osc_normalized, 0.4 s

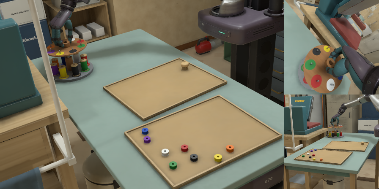R 673 -321 924, 0 1 -100, 94 35 0, 30, tips 16 25 124, 24 71 125, 6 70 125, -10 43 56, -22 42 51. Base. Camera 1058 1156 1501, -38 -77 -51, -87 49 -10

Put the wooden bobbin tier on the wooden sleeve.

[-0.003, 0.001, -0.007, 0.000, 0.000, 0.000, 0.68, 0.000, 0.000, 0.000, 0.000, 0.000, 0.000, 0.000, 0.000, 0.000, 0.000, 0.000, 0.000, 0.000, 0.000, 0.000, 0.000, 0.000, 0.000]
